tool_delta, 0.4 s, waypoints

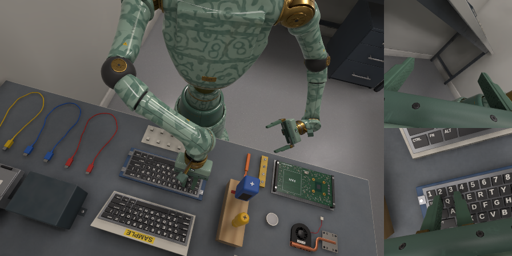R 41 771 214, -9 94 -33, -96 0 27, 21. L 435 911 471, -92 9 -39, -38 -51 77, 110. Base. Camera 1658, 6 87 49, 100 -7 0

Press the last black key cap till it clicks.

R502500499500500500479 L500500500 B500500500
